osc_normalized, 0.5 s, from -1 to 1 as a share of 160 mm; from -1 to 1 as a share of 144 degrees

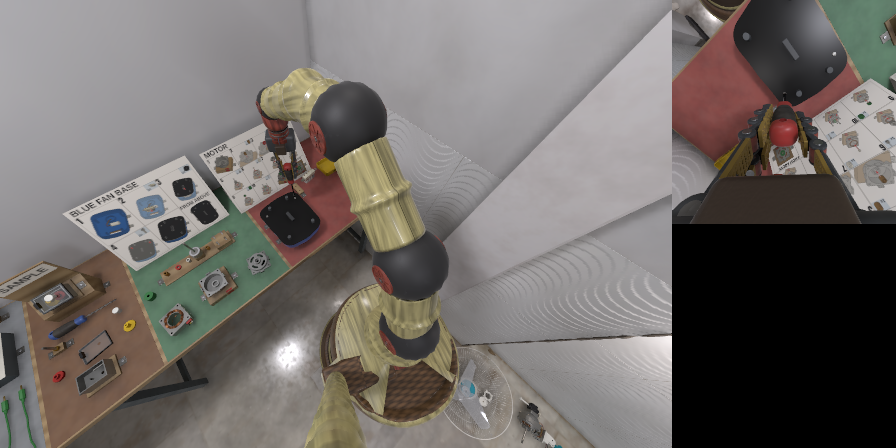R 680 148 1047, 2 0 -100, 24 97 1, 30. Camera 42 172 1704, 47 -16 -87, -32 -95 0

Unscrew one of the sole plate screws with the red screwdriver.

[-0.013, 0.000, 0.067, 0.000, -0.001, -0.171, 0.98]
